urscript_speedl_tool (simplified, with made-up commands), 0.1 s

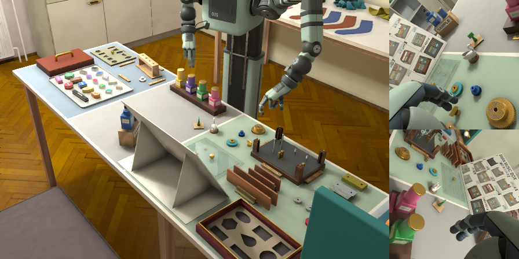R -12 760 1672, 1 100 0, 0 0 -100, 68, tips 13 -1 104, 20 80 105, 5 80 105, -8 33 55. L 298 830 1380, 0 100 1, 94 -1 33, 71, tips 12 3 105, 20 -81 106, 5 -81 106, -8 -34 55. Base. Camera 942, 0 56 83, 100 0 0

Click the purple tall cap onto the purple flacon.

right: speedl(in_tool([0.002, -0.019, -0.029, 0.00, 0.00, 0.00]), a=5)
right: rq_move(29)
right: set_thumb([0.000, 0.000, 0.000])
right: set_index([0.000, 0.000, 0.000])
right: set_middle([0.000, 0.000, 0.000])
right: set_ring([0.000, 0.000, 0.000])
left: speedl(in_tool([0.000, 0.000, 0.000, 0.00, 0.00, 0.00]), a=5)
left: rq_move(30)
left: set_thumb([0.000, 0.000, 0.000])
left: set_index([0.000, 0.000, 0.000])
left: set_middle([0.000, 0.000, 0.000])
left: set_ring([0.000, 0.000, 0.000])
set_base([0.000, 0.000, 0.00])
